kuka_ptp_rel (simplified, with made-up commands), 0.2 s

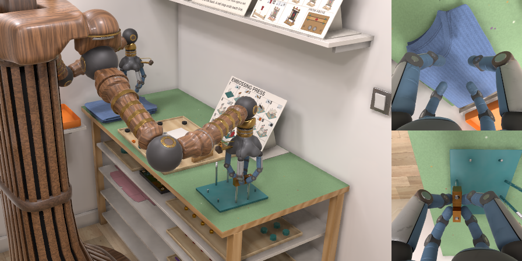R joints 99 66 -94 115 66 -96 -19, 472 -575 113, 1 -1 -100, 82 57 0, 23, tips 0 -22 178, 21 2 177, 2 21 178, -21 -1 178. L joints 62 48 -58 93 45 -115 98, 665 507 137, 0 0 -100, 0 -100 0, 70, tips 0 45 179, 45 0 179, 0 -45 179, -45 0 179. Torso joints 372. Base. Camera -706 -1750 1030, 58 71 -40, 78 -62 1

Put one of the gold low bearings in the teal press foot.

R: PTP_REL {A1 0.14, A2 -1.14, A3 -1.49, A4 -1.12, A5 -1.71, A6 1.21, A7 -0.71}
R: GRIP(7.9)
L: GRIP(70.1)
